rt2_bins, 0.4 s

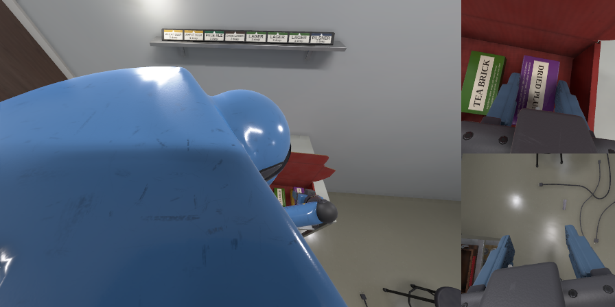R 471 -222 89, 59 -1 -81, -1 -100 0, 70. L 434 314 72, 17 58 -80, 96 -29 0, 49. Base. Head 80 52. Camera 43 74 795, 11 61 -79, 99 -17 0

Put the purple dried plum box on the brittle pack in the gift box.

0 128 128 128 128 128 128 65 128 128 105 128 128 128 149 128 128 128 128 128
